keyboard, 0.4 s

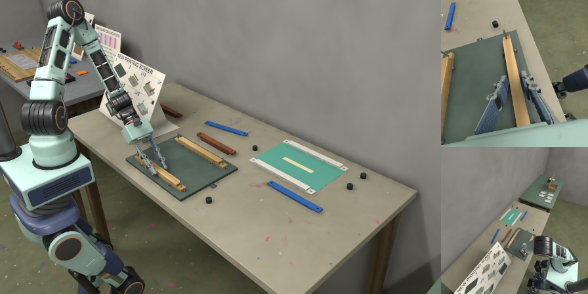R -264 842 1249, 47 72 -52, -74 0 -67, 32. Base. Camera 879, -2 52 85, 100 4 0

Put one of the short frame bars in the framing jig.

> d13 r36 w13 i1 j1
